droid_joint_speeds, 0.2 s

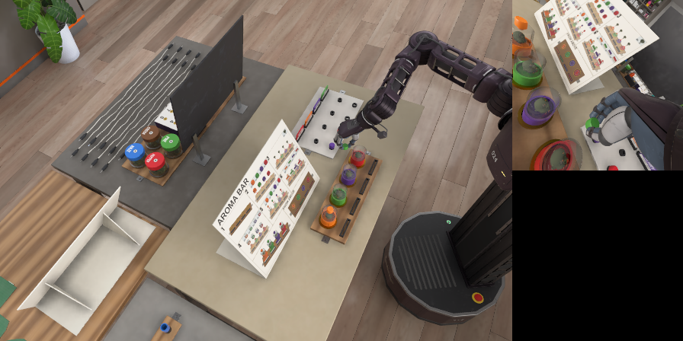R joints 93 60 -102 116 52 -64 70, 515 -214 112, 0 0 -100, 100 -5 0, 13, tips 13 27 104, 20 52 105, 5 53 105, -8 35 47, -18 35 43. Torso joints 664. Base. Camera 797 572 1201, 3 -55 -83, -99 7 -8

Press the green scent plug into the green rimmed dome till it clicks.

[0.00, -0.69, 0.18, -0.17, 0.05, -0.39, 0.36, 1.00, 0.000, 0.000, 0.000, 0.000, 0.000, 0.000, 0.000, 0.000, 0.000, 0.000, 0.000, 0.000, 0.000, 0.000, 0.000, 0.000, 0.000, 0.000, 0.00]
